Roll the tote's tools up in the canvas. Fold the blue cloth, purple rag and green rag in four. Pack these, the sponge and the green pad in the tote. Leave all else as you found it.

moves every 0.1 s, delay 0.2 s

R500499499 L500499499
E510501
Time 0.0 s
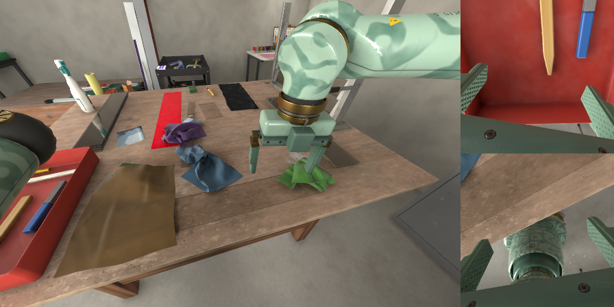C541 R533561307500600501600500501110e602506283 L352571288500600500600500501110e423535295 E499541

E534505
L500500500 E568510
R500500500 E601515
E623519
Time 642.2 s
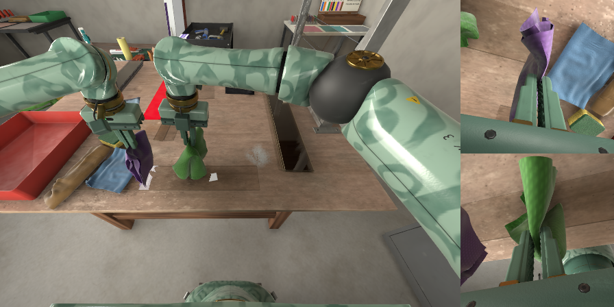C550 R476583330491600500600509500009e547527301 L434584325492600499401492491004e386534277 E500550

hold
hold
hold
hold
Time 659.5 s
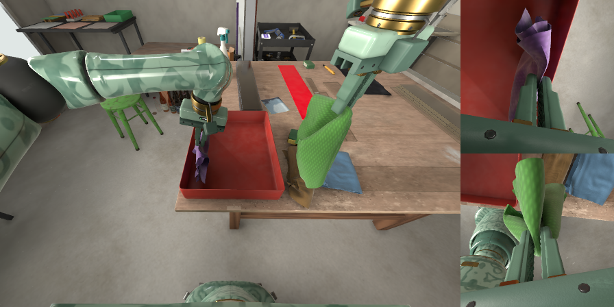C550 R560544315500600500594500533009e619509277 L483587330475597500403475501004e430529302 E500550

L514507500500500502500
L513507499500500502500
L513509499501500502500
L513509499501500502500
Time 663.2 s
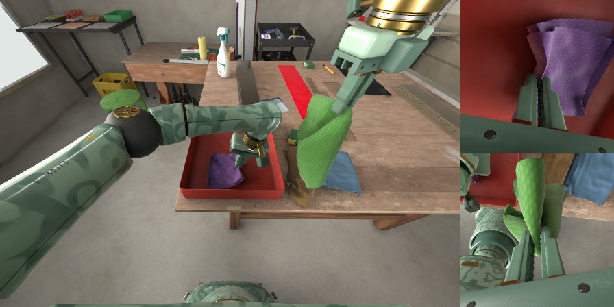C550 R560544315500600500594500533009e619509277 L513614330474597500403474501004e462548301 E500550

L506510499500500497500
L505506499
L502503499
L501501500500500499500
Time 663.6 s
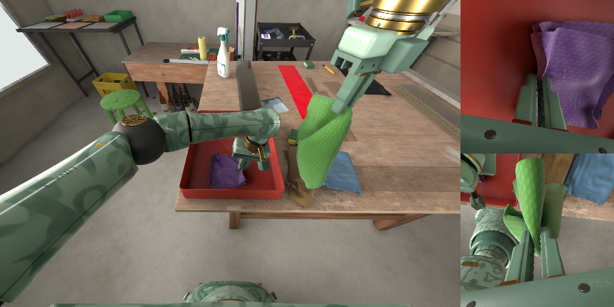C550 R560544315500600500594500533009e618509277 L515619330478598500402478502004e463552300 E500550

L500500500
hold
hold
hold
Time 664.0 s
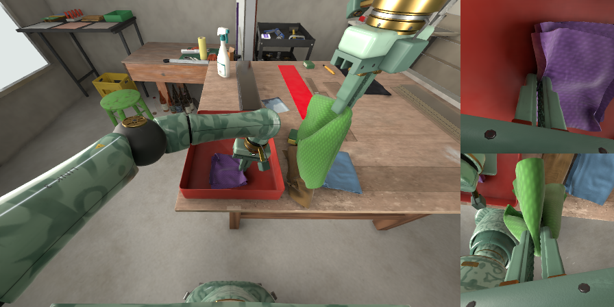C550 R560544315500600500594500533009e619509277 L516619330479598500402479502004e463552300 E500550

L501500499500500500510
L503499499500500500516
L505499499
L505498500501500500510
L505499499
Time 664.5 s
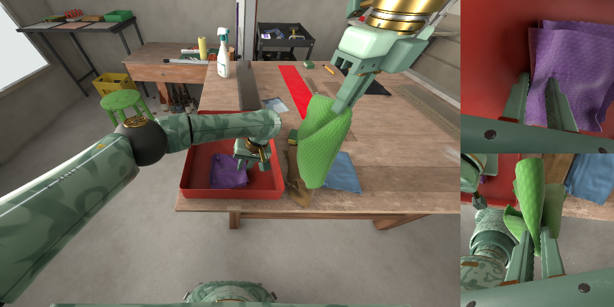C550 R560544315500600500594500533009e619509277 L517619330479598500402479502020e464552300 E500550

L505497499
L504492499
L502485500
L499476500
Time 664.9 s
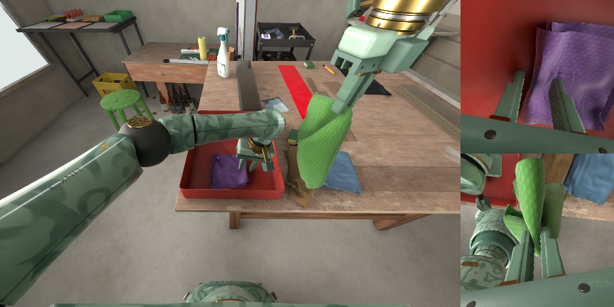C550 R560544315500600500594500533009e619509277 L519618330479598501402479501030e466552300 E500550

L497470499500499499500
L493468498500497498500
L489468497500494496503
L486469497500493496500
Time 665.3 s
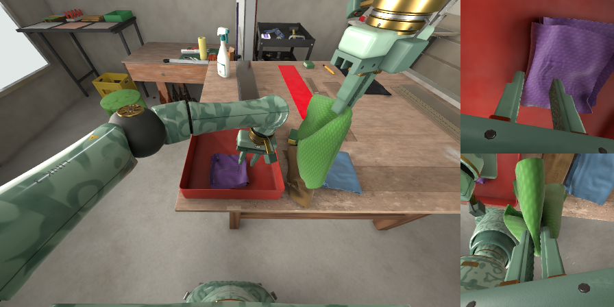C550 R560544315500600500594500533009e619509277 L519608330480598501402480500030e464547301 E500550

L484470497500493496500
L484470497500494496500
L483471497501494496500
L481473496501493496500
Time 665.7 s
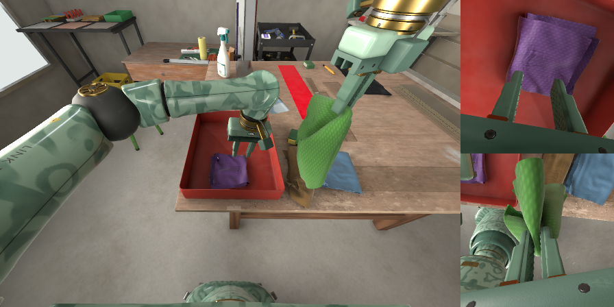C550 R560544315500600500594500533009e619509277 L512594329487599500401487490033e452537304 E500550

L477476495500492496503
L473481494500491496500
L470485493500490497500
L469488493500490498500
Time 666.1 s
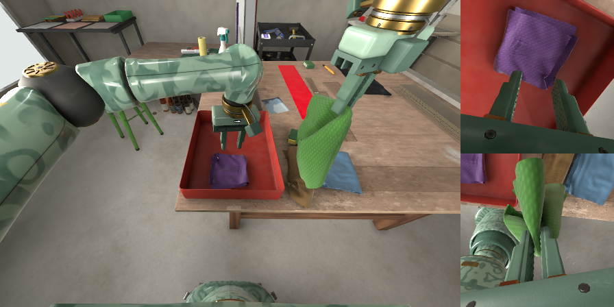C550 R560544315500600500594500533009e619509277 L504585327492600501402492481036e442531304 E500550

L469490493499490498500
L468490493499490498500
L468490492500490498503
L468490492500490498500
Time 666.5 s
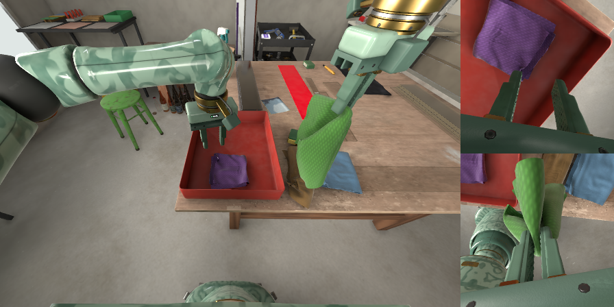C550 R560544315500600500594500533009e619509277 L492580325496600500406496467036e428527301 E500550

L469491493500490498500
L474492494500492498500
L481494495500494499500
L490497497
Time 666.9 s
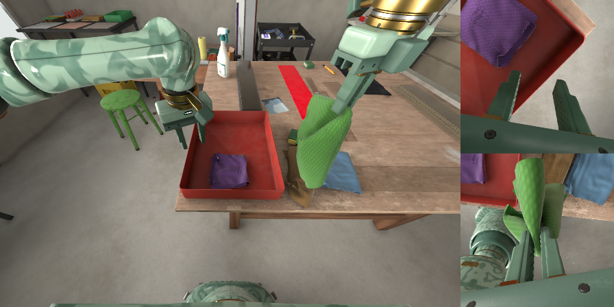C550 R560544315500600500594500533009e619509277 L479576322499600501411500454039e414525296 E500550

L497499499499499500500
hold
hold
hold
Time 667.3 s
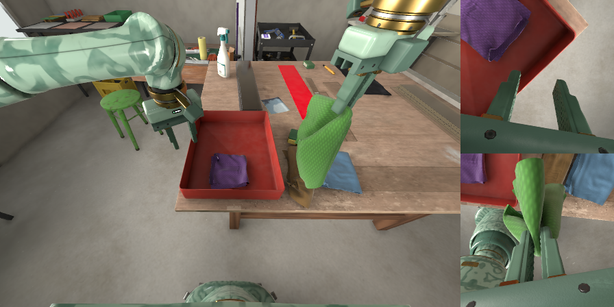C550 R560544315500600500594500533009e619509277 L475575321500600500413500451039e409524294 E500550

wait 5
B500497500
B500492500
B500487500
B500481500
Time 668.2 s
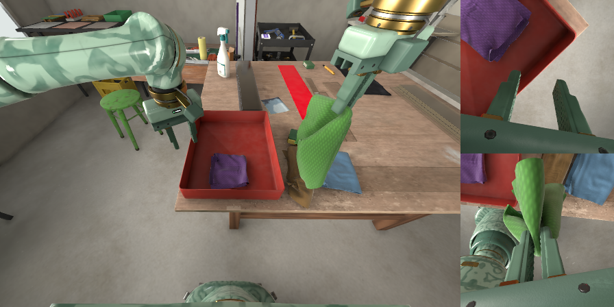C550 R560544315500600500594500533009e619509277 L476575321500600500413500451039e409524294 E500550

B500476500
B500471500
B500466499
B500461499
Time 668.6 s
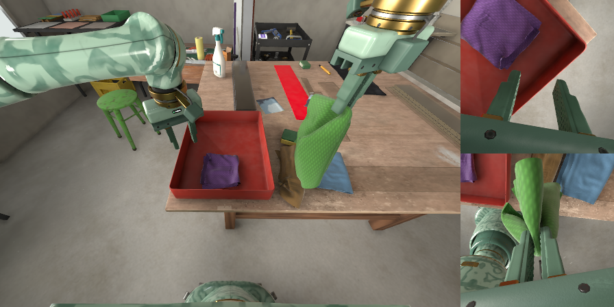C550 R560544315500600500594500533009e617509277 L476575321500600500413500451039e407524294 E500550

B500456499
B500452500
B500449500
B500445499
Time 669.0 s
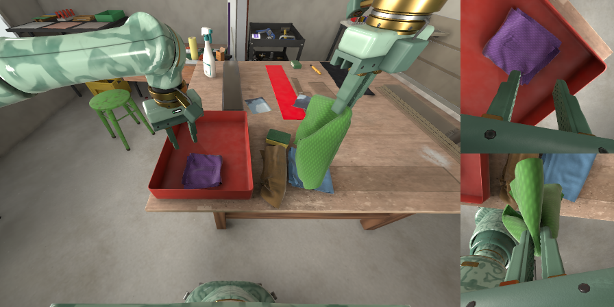C550 R560544315500600500594500533009e616509277 L476575321500600500413500451039e406524294 E500550

B500441499
B500438499
B500437499
B500435500
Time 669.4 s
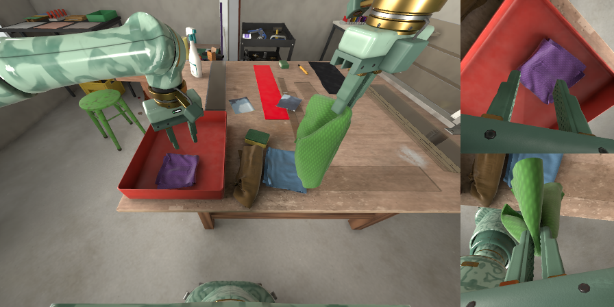C550 R560544315500600500594500533009e615509277 L476575321500600500413500451039e406524294 E500550

B500433500
B500432499
B500432499
B500432499
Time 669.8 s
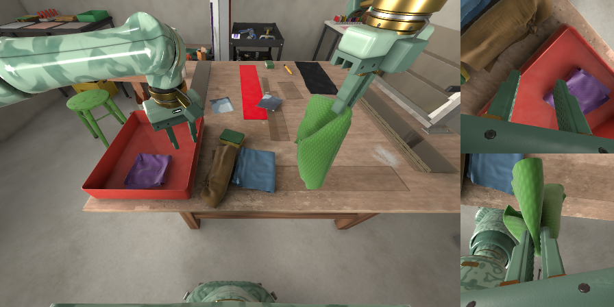C550 R560544315500600500594500533009e615509277 L476575321500600500413500451039e405524294 E500550

B500432499
B500433499
B500434499
B499436499
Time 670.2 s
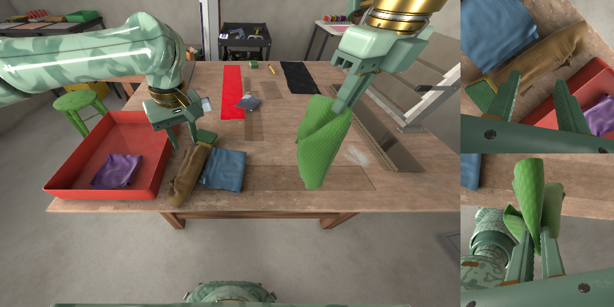C550 R560544315500600500594500533009e615509277 L475575321500600500413500451039e405524294 E500550

B499438500
B500440500
B500443499
B500446499
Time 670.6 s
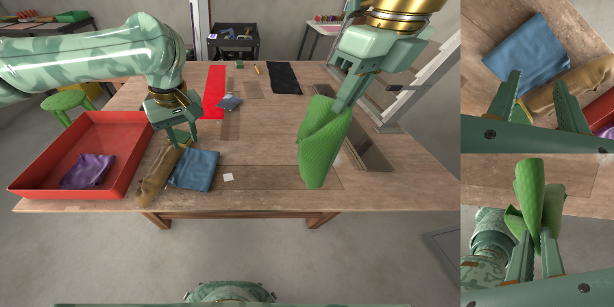C550 R560544315500600500594500533009e619509277 L475575321500600500413500451039e409524294 E500550

B500450499
B500455500
B500459500
B500463500
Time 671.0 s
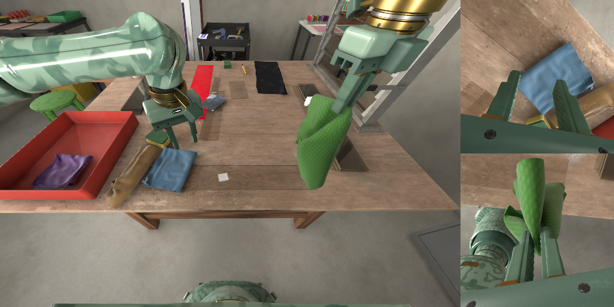C550 R560544315500600500594500533009e618509277 L475575321500600500413500451039e408524294 E500550

B500468499
B500473499
B500479500
B500484500
